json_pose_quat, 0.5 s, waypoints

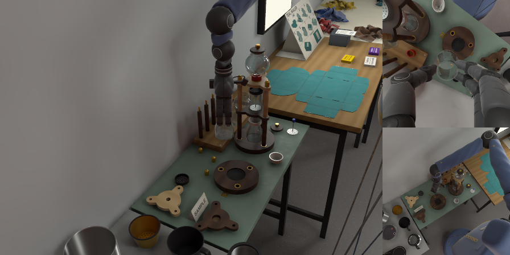R 667 -28 212, 1 0 -100, -43 90 0, 38, tips 0 -30 176, 15 30 178, -15 30 178. Base. Camera 164 998 946, 44 -70 -56, -87 -50 -7
{"arm": {"position": [0.667, -0.028, 0.212], "rotation": [0.003, -0.219, 0.976, 0.001], "gripper": 0.038, "thumb": [0.000, -0.030, 0.176], "index": [0.015, 0.030, 0.178], "middle": [-0.015, 0.030, 0.178]}, "base": [0.000, 0.000, 0.000]}

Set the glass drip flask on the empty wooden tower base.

{"arm": {"position": [0.606, 0.004, 0.120], "rotation": [0.001, -0.235, 0.972, 0.001], "gripper": 0.023, "thumb": [0.000, -0.018, 0.173], "index": [0.015, 0.020, 0.175], "middle": [-0.015, 0.020, 0.175]}, "base": [0.000, 0.001, 0.000]}
